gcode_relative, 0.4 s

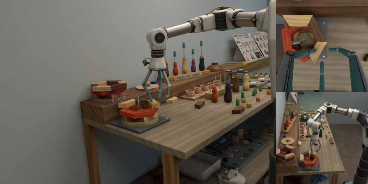R 571 -110 105, 7 0 -100, -61 -79 -4, 55, tips 0 -31 198, 31 18 200, -31 18 199. Base. Camera -88 833 403, 62 -75 -22, -78 -62 -7

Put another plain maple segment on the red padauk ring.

G91 G1 X1.2 Y1.5 Z-7.0 A0.0 B0.0 C0.0 S65.8
M100 (thumb) 0.0 -3.5 0.3
